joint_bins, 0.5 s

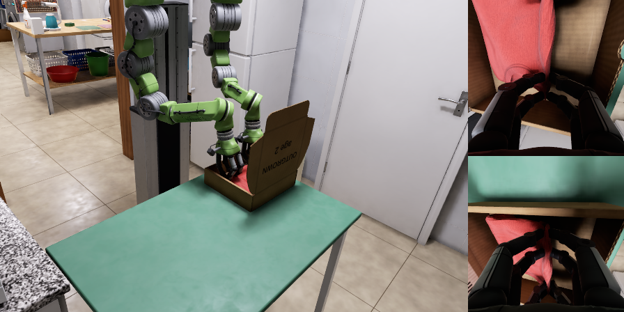R joints -16 -22 36 93 142 114 -22, 445 -100 55, 23 5 -97, -97 0 -24, 3, tips 19 -9 145, 18 10 145, -18 10 145, -18 -8 144. L joints -25 -35 71 60 27 -99 55, 444 39 52, 23 -6 -97, -97 1 -23, 1, tips 19 10 146, 18 -8 145, -18 -9 146, -18 9 145. Torso joints 829. Base. Camera 1174 -947 747, -57 67 -48, 73 68 7

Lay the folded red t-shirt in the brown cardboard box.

129 134 134 111 118 156 113 0 128 128 128 128 128 128 128 128 128 128 128 128 132 137 133 109 149 105 135 0 127 127 128 128 129 128 128 128 128 128 128 128 128 128 128 128
